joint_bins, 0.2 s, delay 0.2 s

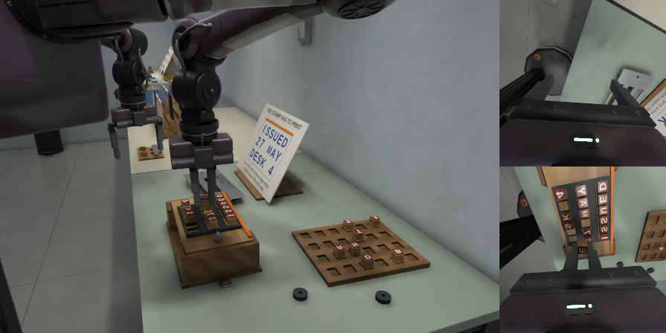R joints 95 39 -114 139 -73 -12 125, 272 -131 897, 0 0 -100, 88 -47 0, 17. L joints 93 69 -112 130 -75 -11 52, 330 256 890, 0 0 -100, 99 -13 0, 110. Torso joints 749. Base. Camera -87 -661 1203, 63 69 -36, 74 -67 -1

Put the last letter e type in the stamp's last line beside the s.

120 122 117 120 138 115 122 0 126 127 127 127 130 126 127 255 132 128 128 128
